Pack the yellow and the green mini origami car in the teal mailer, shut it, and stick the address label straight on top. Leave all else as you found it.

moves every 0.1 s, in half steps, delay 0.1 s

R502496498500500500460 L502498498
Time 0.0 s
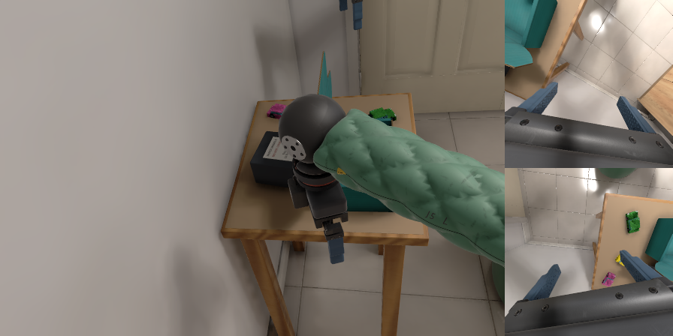C543 R536631513500600500514500401110e621596604 L499638351500600500515500401110e600598275

R507508484500500502460
R513530461500498504460
R521548437500496506460
R524558426500496506477
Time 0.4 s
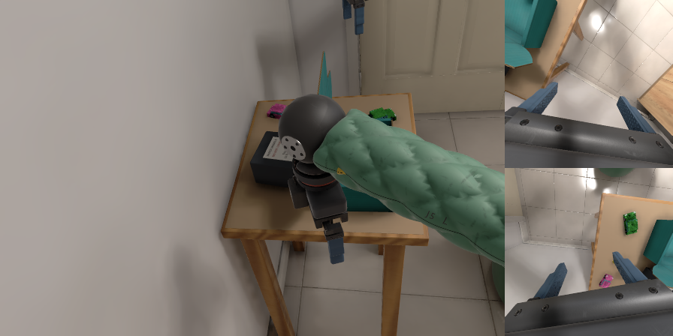C543 R538636508498600500515500401075e620597604 L499638351500600500515500401110e600598275

R526564420500496506500e458498477
R526566420498496506500e456494473
R526568416497496508500e450498470
R526568418497496508500e446500466
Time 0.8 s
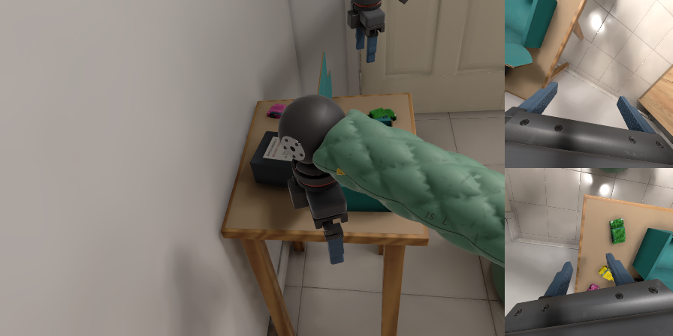C543 R542650491494600499518500402062e613596600 L499638351500600500515500401110e600598275

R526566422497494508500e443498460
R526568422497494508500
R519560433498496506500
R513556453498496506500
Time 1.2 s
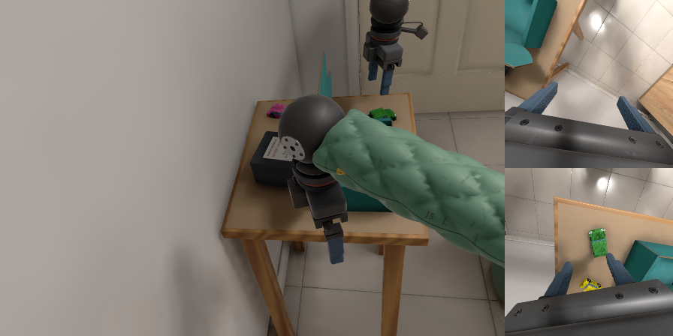C543 R548667473488599498522500402062e600596591 L499638351500600500515500401110e600598276

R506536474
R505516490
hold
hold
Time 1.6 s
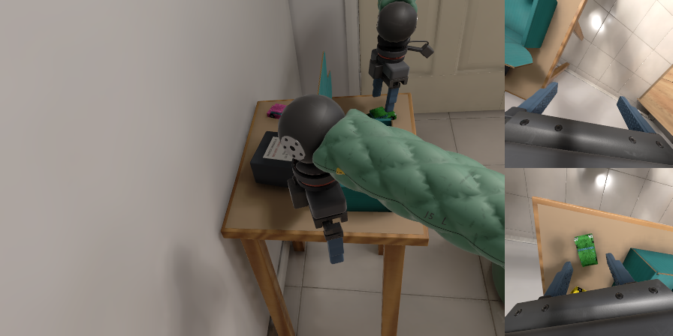C543 R548672470487599497523500403062e598598589 L499638351500600500514500401110e600598276

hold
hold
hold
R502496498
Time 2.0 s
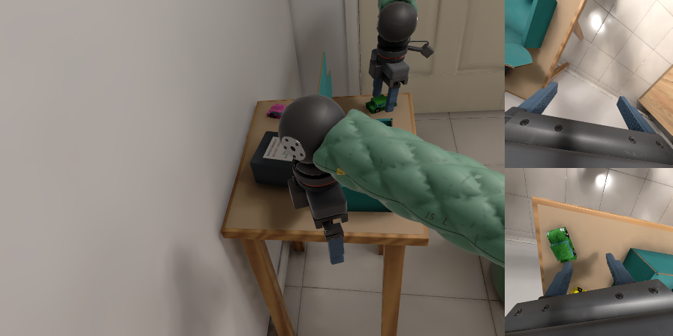C543 R548672470487599497523500403062e598598589 L499638351500600500515500401110e600598275

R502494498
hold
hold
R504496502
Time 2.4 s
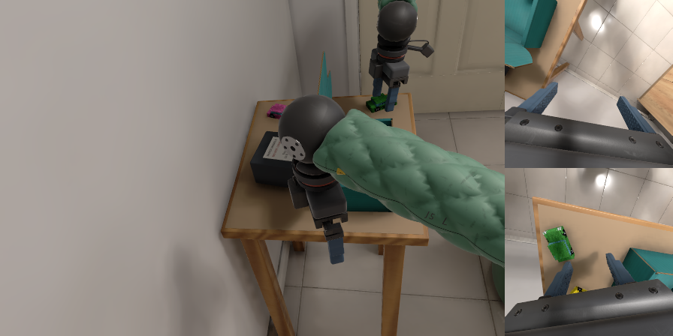C543 R548672470487599497523500403062e598598589 L499638351500600500515500401110e600598275

R510494529502498494500
R516492557505496486500e530508524
R515492567505496484500e536510529
R513496563503496484500e532512524
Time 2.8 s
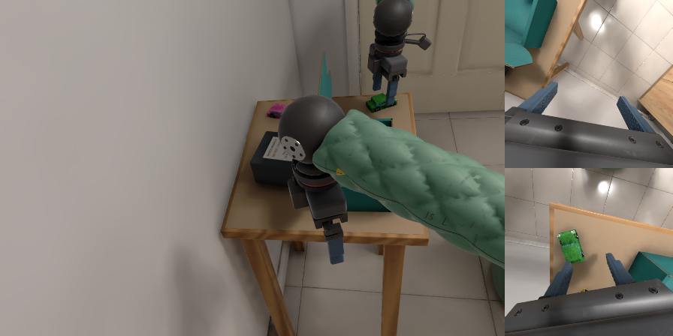C543 R550671478493600498525500403062e602599593 L499638351500600500515500401110e600598276

R509508541503498488500
R507522519
R504534504502500498500
R502540500
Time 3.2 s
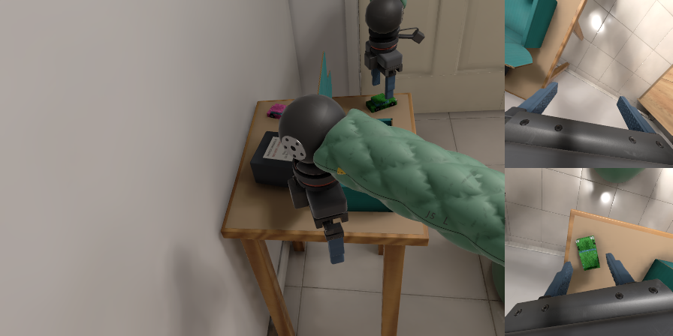C543 R551674485499600500526500403062e608602597 L499638351500600500515500401110e600598275

R502542498
R502536498
R504520498
R502506498
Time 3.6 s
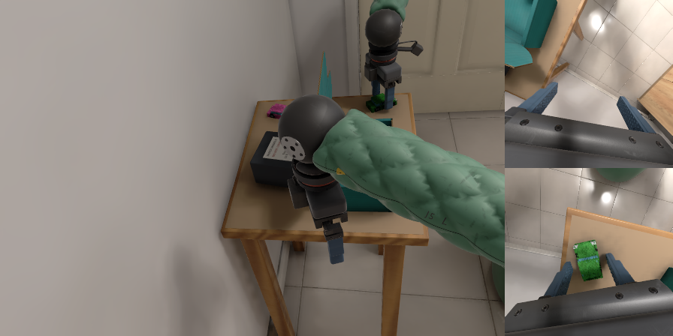C543 R552683486500600500526500403062e607605597 L499638351500600500515500401110e600598275

hold
hold
R502496498500500500475
hold
hold
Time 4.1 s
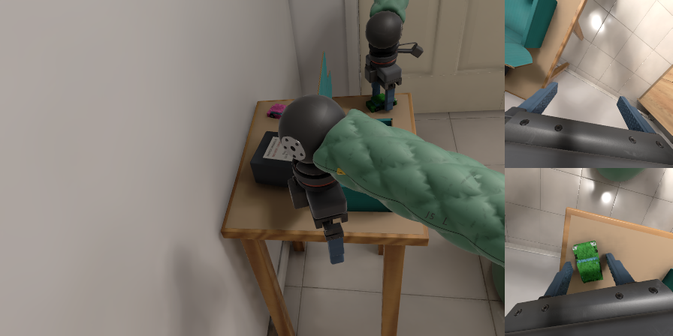C543 R552684485500600500526500403061e606605597 L499638351500600500515500401110e600598275

hold
R502494500
R502480500500498500500
R500466496500494500500e492486493
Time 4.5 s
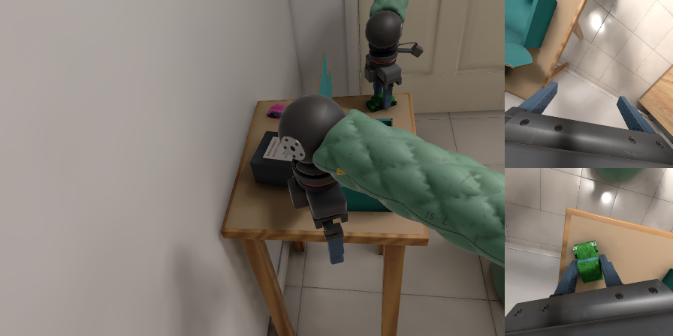C543 R552683486500600500526500403040e606605597 L499638351500600500515500401110e600598275

R497456486502486500500e483476487
R494452473502478500500e472476478
R485446453500470500500e453470458
R477444434500464500500
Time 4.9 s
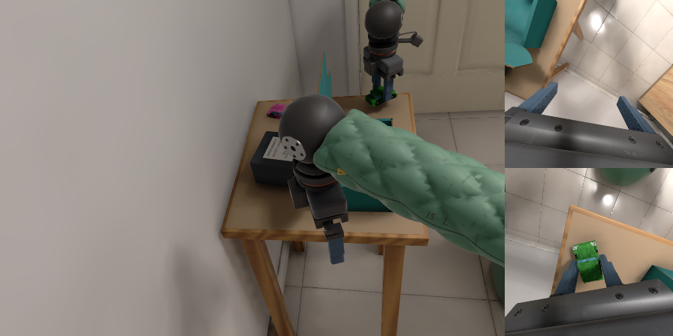C543 R550674482500600500538500407040e605601595 L499638351500600500515500401110e600598275

R472442420500462500500
R472442414500464500500
R470446412500464500500e426460418
R471454410500464500500
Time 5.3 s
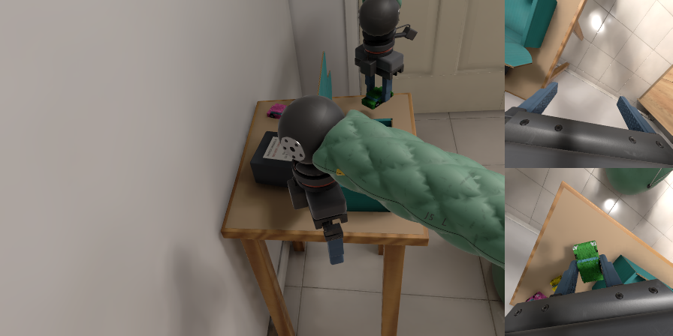C543 R544663465500600500561500421040e592594584 L499638351500600500515500401110e600598276

R471468410500464500500
R471480404500462500500
R471492404500464502500e433490409
R471500400498464502500e435494403
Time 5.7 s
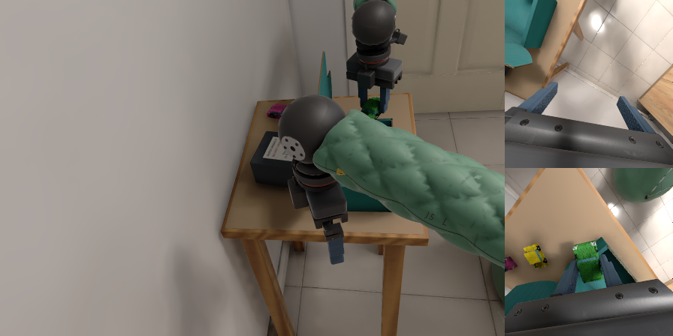C543 R537657446500600501580500440040e578587567 L499638351500600500515500401110e600598276

R471504398500464500500e435502401
R471506402500464500500e439508399
R467504399500464500500e443510400
R469504405498466502500e451514404
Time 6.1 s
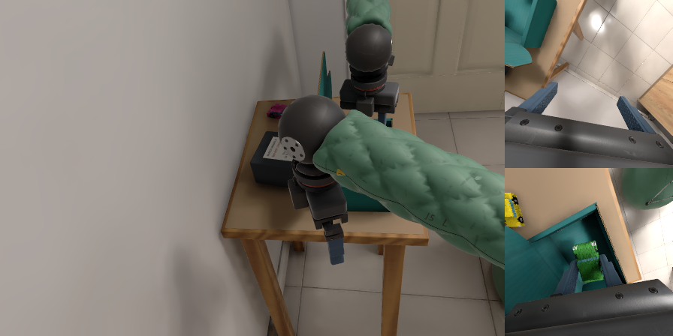C543 R530659424500600501593500463040e566586547 L499638351500600500515500401110e600597275

R473502426498474502500
R480500448500480502500
R488498473
R497496490500496500500
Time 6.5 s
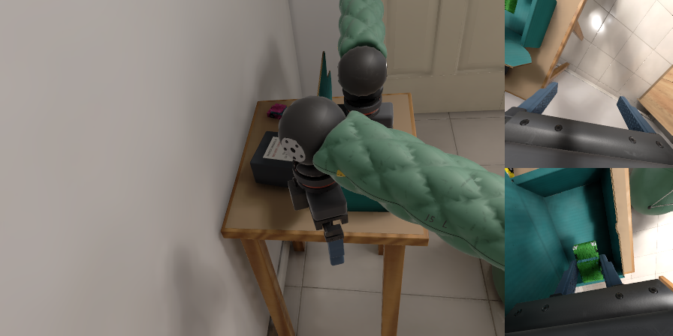C543 R525660410500600501598500481040e559587531 L499638351500600500515500401110e600597275

hold
hold
L502496502
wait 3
R502498504
hold
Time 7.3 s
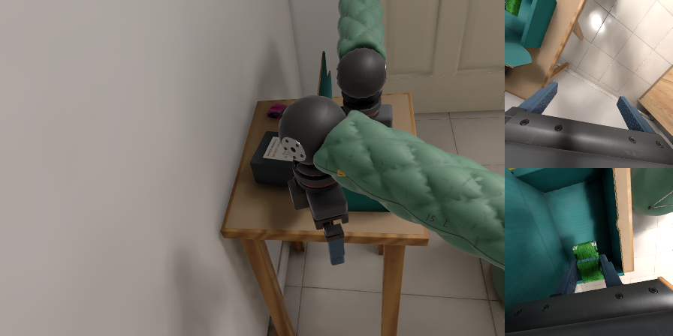C543 R525660409500600501598500481040e558587530 L500638351500600500515500401110e601597275

hold
hold
R502522504
R504548506
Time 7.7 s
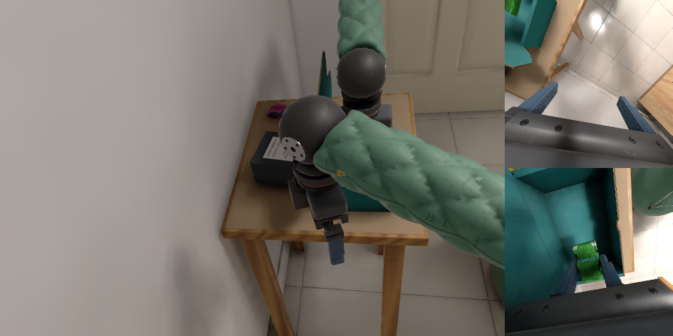C543 R525660409500600501598500481040e558587530 L500638351500600500515500401110e600597275

R504564506e488538495
R502566504e488538493
R502562502e489538491
R502554502e489540491
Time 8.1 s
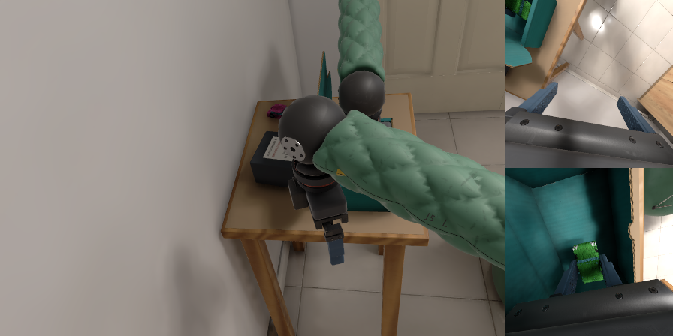C543 R525674410500600501598500481040e557593530 L499638351500600500515500401110e600597275

R502540502e491530491
R502530502e492524493
R502516500e494516494
hold
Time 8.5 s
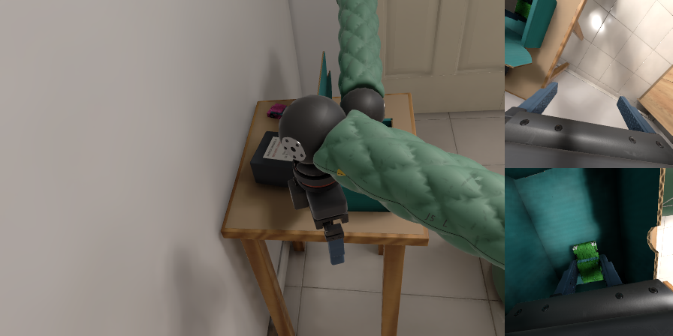C543 R525682410500600501598500481040e556597529 L500638351500600500515500401110e601597275

hold
hold
hold
R502498502500500500522 L501496508502510502460
L501496514506520506460
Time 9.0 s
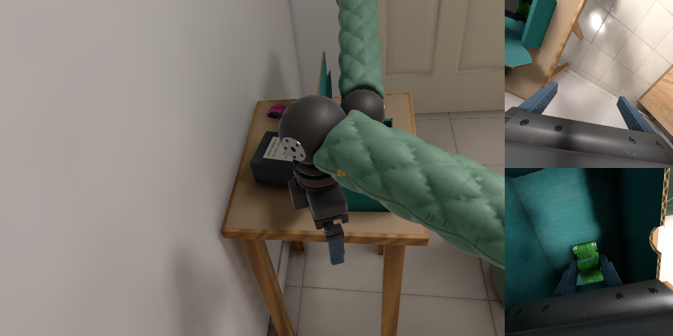C543 R525683410500600501598500481040e555598529 L499638351500600500514500401110e601597275

L501496518507528509460
R502492500 L499496520509534509462
R502468500 L498496522511536509500
R502442500 L498496522511536511500
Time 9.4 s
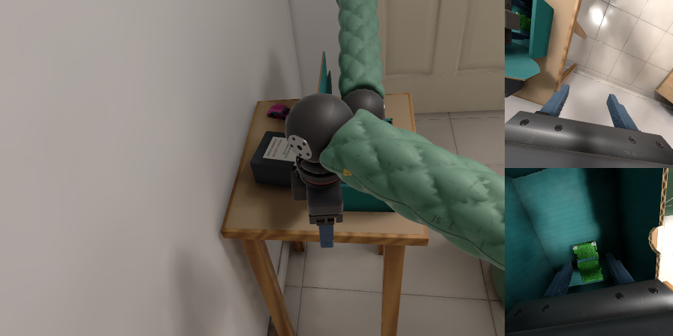C543 R525682410500600501598500481062e555598529 L499638354495600507492506401070e601600274

R504428502 L500494522509534511500e496514502
R505426510 L500494522509534511500
R514434533502502498500e514472521 L500494522509536509500
R522446558504504498500 L500496522509536509500
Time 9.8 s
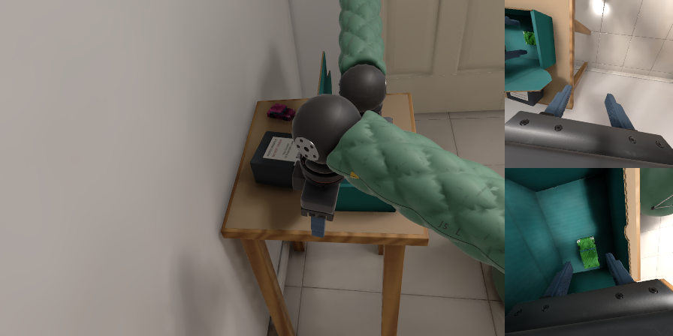C543 R525668412500600501598500481062e557592531 L499637359490598516466512407062e602602273

R530452582506506498500 L500494524509536509500
R537458597506506498500 L500494524511534511500
R537464603506504496500e542492579 L502494524511534511500
R534466609506504496500e548492582 L502494522509536509500
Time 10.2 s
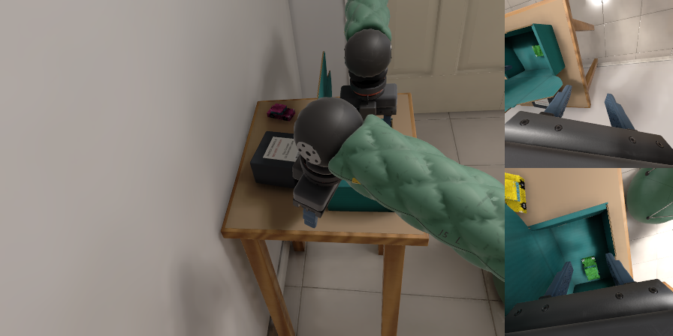C543 R532659429501600505597500477062e565587544 L498637363489596526442515420062e602607272

R530464609508506497500e549496576 L502494522509536509500
R524462608508506497500e549500572 L500496522509534509500
R514460609510506495500e549500568 L501496520511534511500
R500460606510508495500e544500555 L501492520511534511500
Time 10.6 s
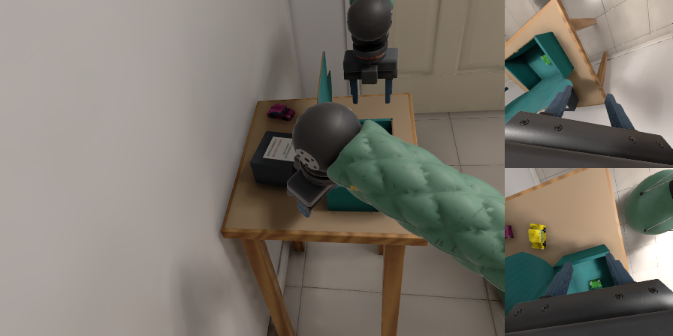C543 R537651451504599509596499474062e577584563 L498637368491593535423515438062e601611272

R476466607512510495500e537504545 L503498518509536509500
R455470599512510495500e524504528 L503496518509536509500
R434482583512508495500e504504506 L503494518511536511500
R417490568512508495500e485506487 L505496518511534511500
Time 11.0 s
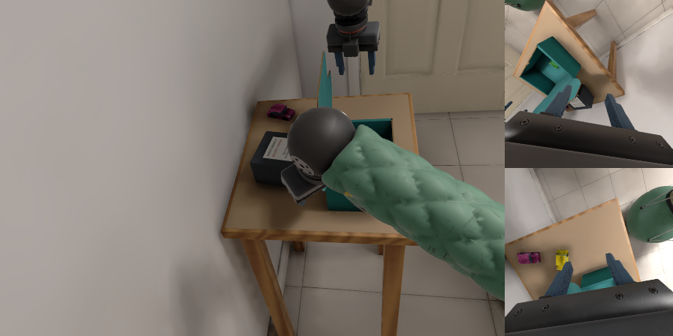C543 R531645473509598517594497467062e586584574 L498636372495590544409513462062e600615273

R406502551514510495500e466504465 L505496518509534509500
R399514537514512495500e454504448 L505496518509536509500
R409526511514510495500e441506431 L503496516509536509500
R421540490516512495500e432510417 L505496514511536511500
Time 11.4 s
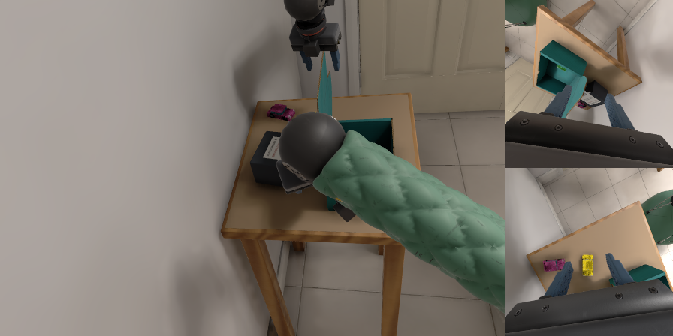C543 R511647484515596525592496460062e583584571 L499636376501586551401508487062e598619276

R441554462518512495500e425514402 L505498514511534511500
R460566441518514495500e423524396 L507500511509532509500
R479574430521514493500e426530392 L505500508508528507500
R497572434521514493500e433532397 L506498506506520504500
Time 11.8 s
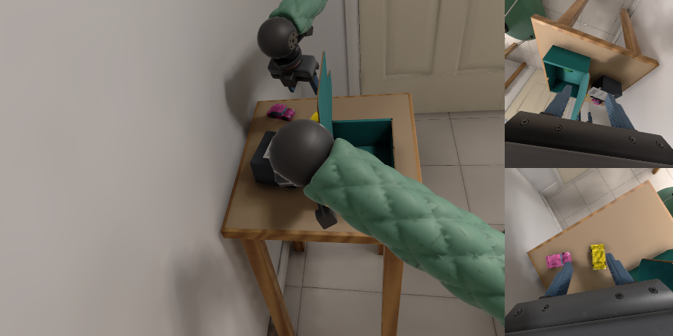C543 R499659475522591535587497451062e570586555 L499636379508583556401502513062e595623278

R507556454519514493500e452530420
R512538475514512495500e466526441
R509518493 L504496500500500502500
R504504498502502500500
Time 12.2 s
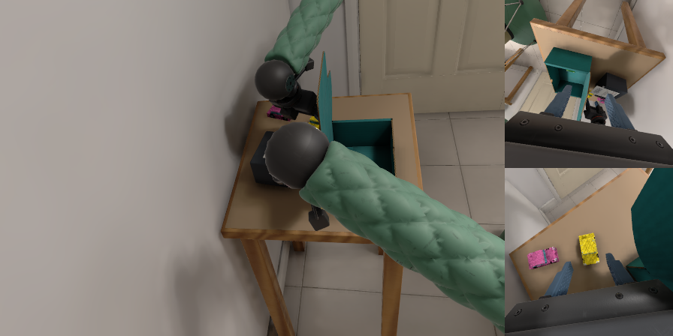C543 R500671467530585543582500443062e561590540 L499636380511582556402500519062e594624279

hold
hold
L500498500
hold
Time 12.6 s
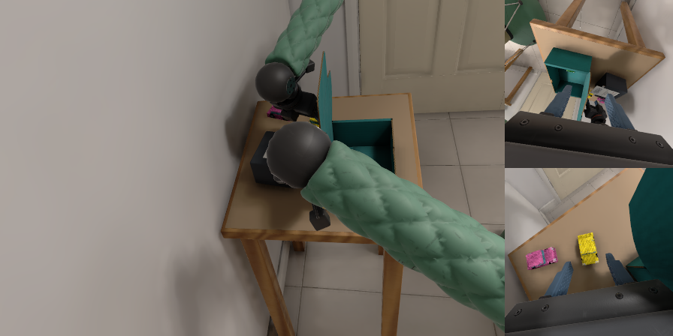C543 R500671467530585543582500443062e561591539 L500636380510582556402499519062e595624279

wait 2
R504496498 L504496500
L504494500
R502496498 L504494500
hold
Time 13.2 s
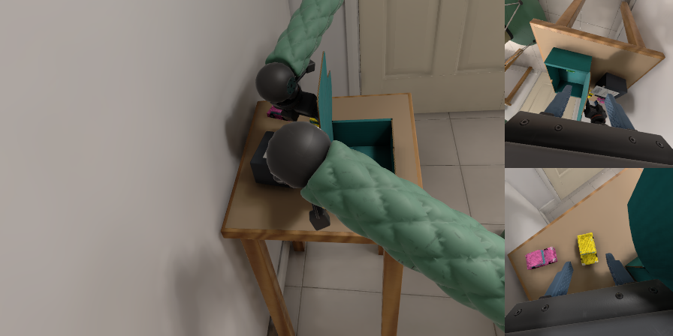C543 R501671467530585543582500443062e561591539 L500636380510582556402499519062e595624279

hold
hold
R503514508500502500500
R507530515500504500500
R509538519500504500500
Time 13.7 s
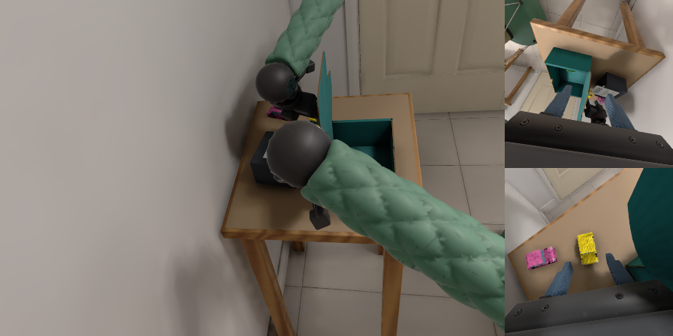C543 R501672467530585543582500442062e561591540 L500636380510582556402499519062e595624279

R513536519
R515532517500502500500
R513528515e494516496
R507514509e493514491
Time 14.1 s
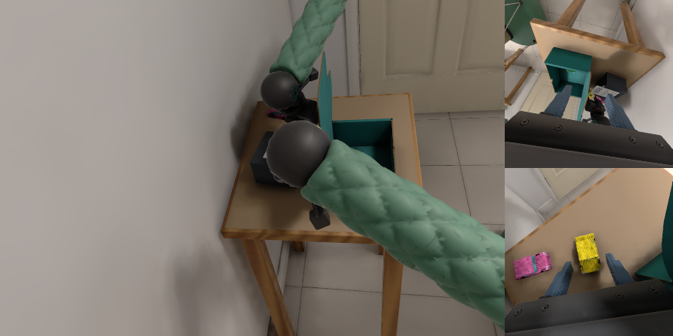C543 R503680471531585543580500440062e562596543 L500636380510582556402500519062e595624279

R504504504e491512487
hold
hold
R502496500500500500476
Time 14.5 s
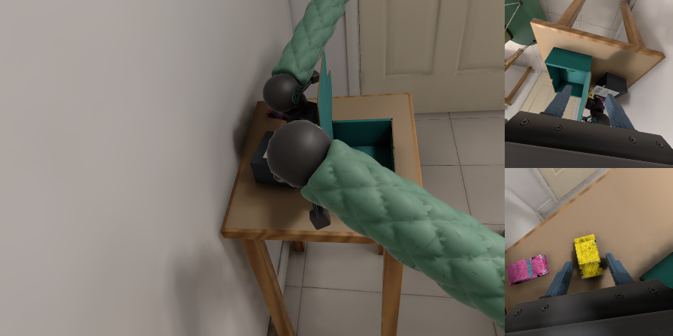C543 R503683472532585543580500440062e562596544 L500636380510582556402499519062e595624279

hold
hold
hold
R502494498
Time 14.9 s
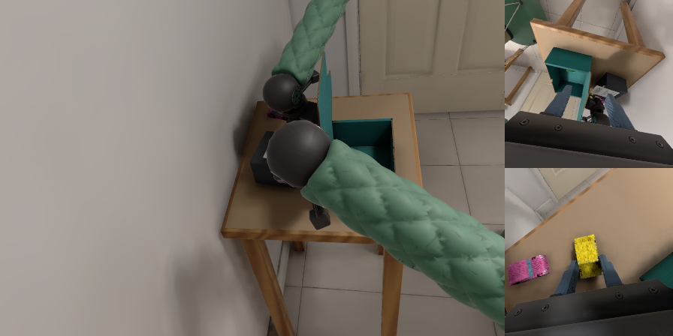C543 R503683472532585542580500440040e562596544 L500636380510582556402499519062e595624279

R498484494
R494472496
R497468518502498500500
R504470548502496500500
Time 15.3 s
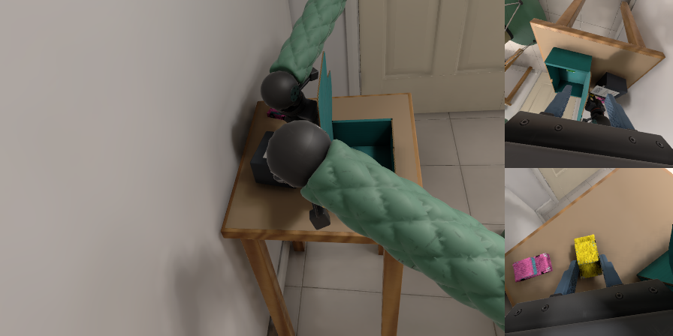C543 R502679473532585543581500441040e562594544 L500636380510582556402499519062e595624279

R514468579500496500500e527494548
R525466594500494500500e538492563
R539464595500494500500e547490572
R554464580500492500500e547494568
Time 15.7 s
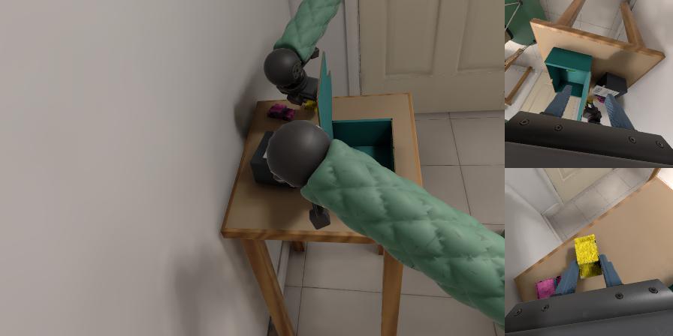C543 R506673489530585544583500444040e569592555 L500636380510582556402499519062e595624279

R572462557500488500500e548492562
R590464535500486500500e544494553
R600466505500486498500e533492537
R600468479502486498500e520492522
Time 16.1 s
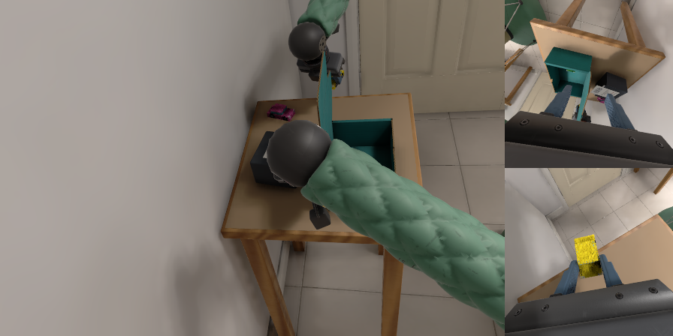C543 R522666500525585546587500451040e581589571 L500636380510582556402500519062e595624279

R594472453502484498500e500488496
R583474434500484500500e486482477
R563476414500484500500e466472449
R542478399500486498500e452448420
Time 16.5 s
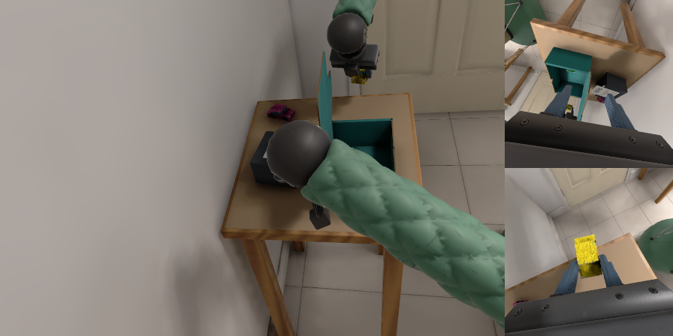C543 R540661490520585549592501461040e585586574 L500636380510582556402500519062e595624279

R520480389500486498500e441444397
R502482390500488500500e440464395
R486486393500490500500e440484395
R476488392500490500500e440494391
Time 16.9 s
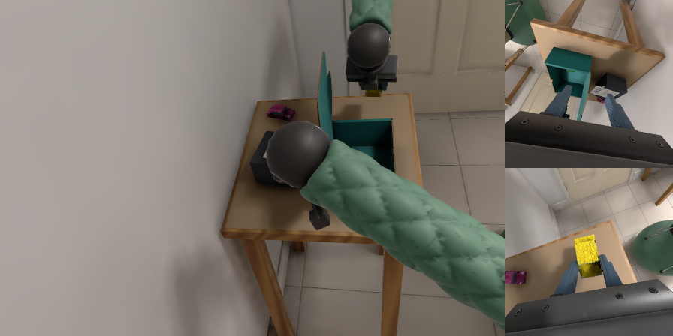C543 R543658468515584551596501471040e576575557 L500636380510582556402500519062e594624279

R468492393498490500500e442500387
R461494397498492500500e448504392
R459500397500492500500e450510390
R461504403500492500500e460498387
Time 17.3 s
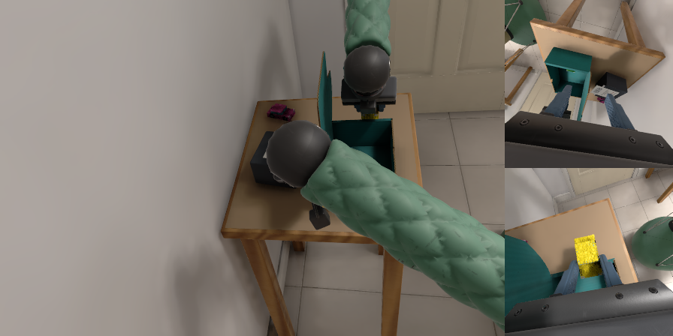C543 R535657445513584552597500477040e565573535 L500636380510582556402499519062e594624279

R468508423500494500500e475480398
R478506446498496502500e484486423
R490504473498498502500
R497500492
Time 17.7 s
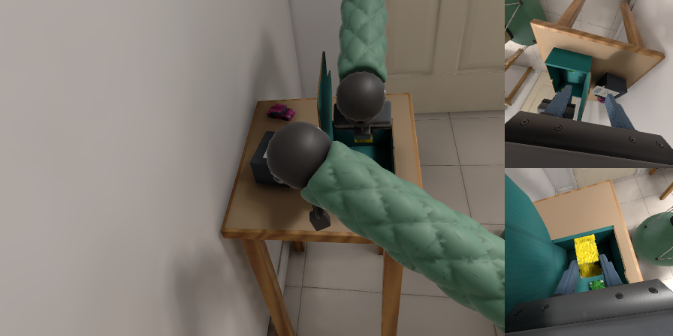C543 R529659430511584553598500481040e560569516 L500636379510582557402499519062e594624279

hold
hold
R502496500
hold
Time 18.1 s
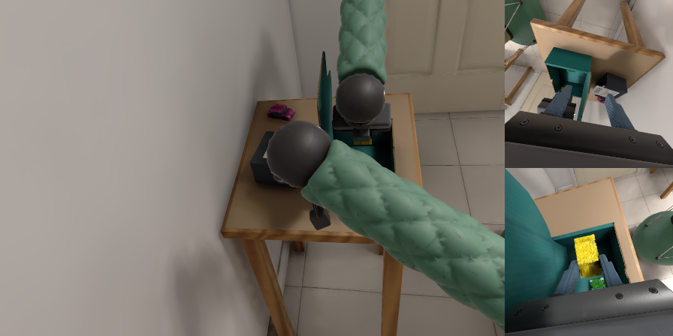C543 R528659430510585552598500481040e560569515 L500636379510582556402499519062e595624279

R502502500
R502524500
R500546500500498500500
R500562500
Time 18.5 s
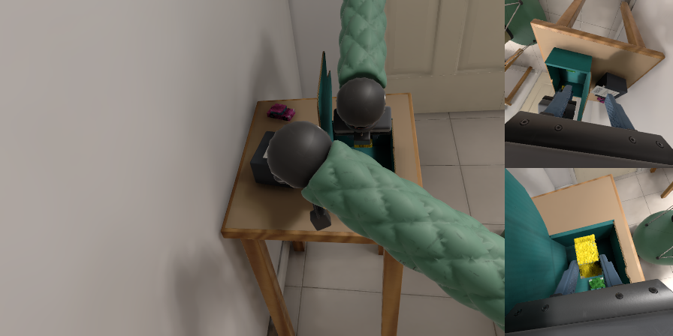C543 R528662429510585552598500481040e559571514 L500636379510582556402499519062e595624279

R500566502e479544480
R502562502e481540481
R502554502e483538483
R504544502
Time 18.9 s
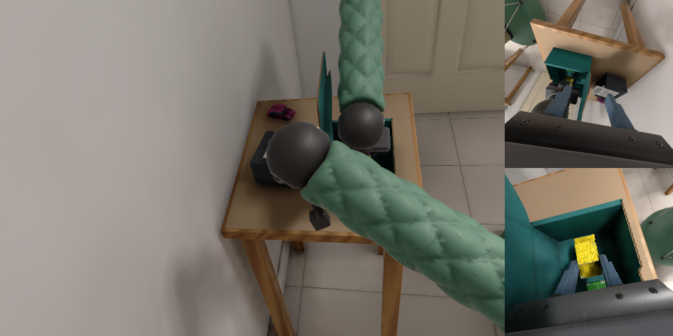C543 R528676429510584553598500482040e556577512 L500636379510582556402499519062e595624279

R502530502
R500514502
hold
hold
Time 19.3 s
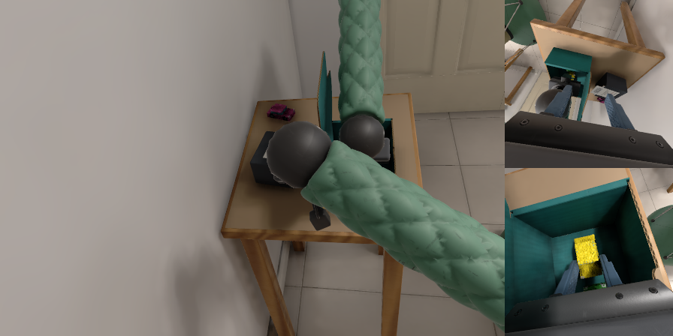C543 R528682429510585553598500482040e554581511 L500636379510582556402499519062e595624279

hold
R502496502500500500523
hold
hold
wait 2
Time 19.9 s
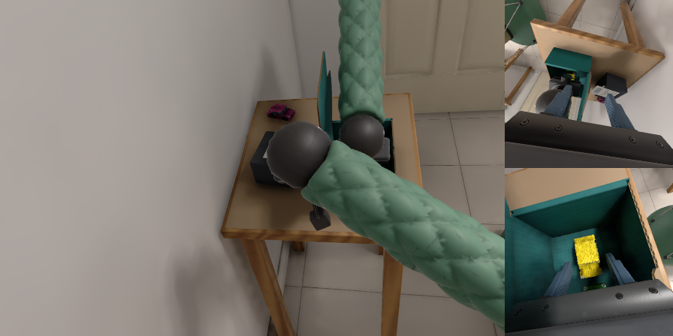C543 R528682429510584553598500482063e554581511 L500636379510582556402499519062e595624279

hold
R502482502
R502454502
R504430502496500502500e511474509
R506420502492500503500e516468521
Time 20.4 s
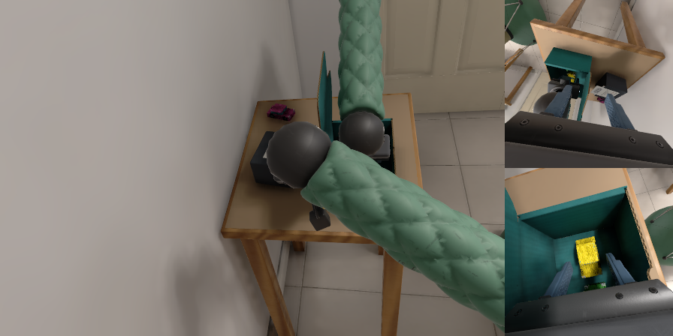C543 R528678429510584553598500482063e555580512 L500636379510582556402500519062e595624279

R513416515484500503500e522472550
R526414534474500504500e535476593
R534420553466502505500e547486622
R535424567464502505500
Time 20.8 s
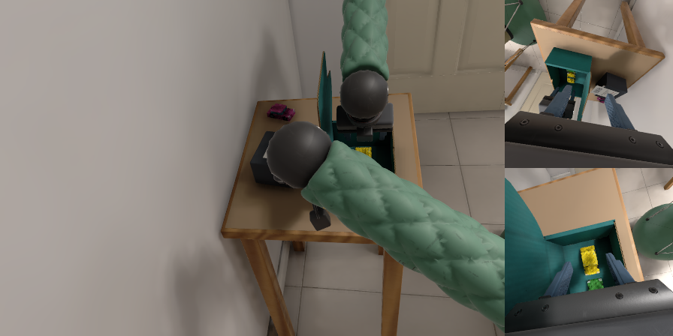C543 R531661432508590543598500482063e562571524 L500636379510582557402499519062e594624279

R529426572464500505500
R517424575463500507500
R503426574463500507500e573526626
R487426573463500507500e572532614
